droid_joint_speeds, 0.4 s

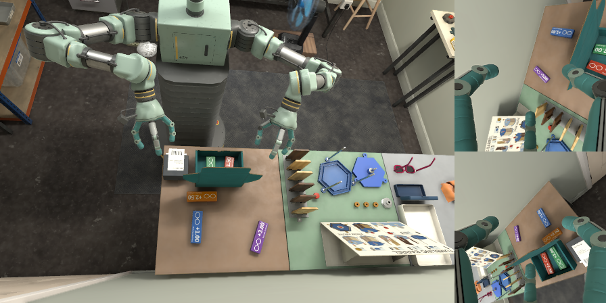R joints 123 40 -99 120 -128 83 48, 545 -117 490, 68 18 -71, -68 -18 -71, 100, tips 0 -58 146, 50 29 147, -50 29 146. L joints 93 60 -60 115 -131 98 -116, 554 273 490, 67 -25 -70, -63 -69 -35, 100, tips 0 58 147, 50 -29 147, -50 -29 147. Torso joints 424. Base. Camera 896 -17 1304, -37 15 -92, 4 99 14

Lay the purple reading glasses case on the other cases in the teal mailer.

[0.00, 0.00, 0.00, 0.01, 0.00, 0.00, 0.00, 0.30, 0.000, 0.000, 0.000, 0.000, 0.000, 0.000, 0.000, 0.000, 0.000, 0.00, 0.00, 0.00, 0.01, 0.00, 0.00, 0.00, 0.30, 0.000, 0.000, 0.000, 0.000, 0.000, 0.000, 0.000, 0.000, 0.000, 0.000, 0.049, 0.128, -0.439]
